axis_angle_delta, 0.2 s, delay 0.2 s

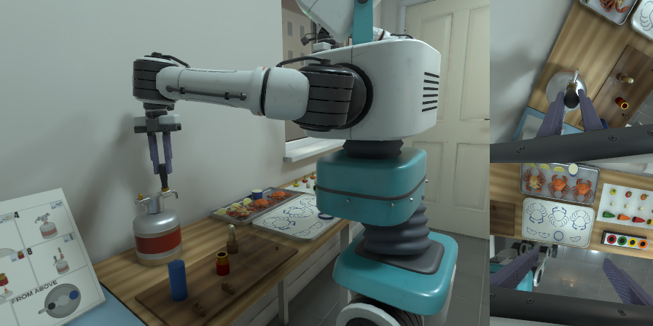R 329 -370 482, 0 0 -100, 0 -100 0, 128. L 593 205 264, 0 0 -100, -81 -58 0, 27. Base. Camera -166 671 441, 65 -73 -20, -75 -66 -6

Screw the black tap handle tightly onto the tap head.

right position: 0.0 0.0 0.0
left position: -0.1 0.2 -0.2; rotation: 0.00 0.00 -1.00 54.6; gripper: 0.0
base: 0.0 0.0 0.0
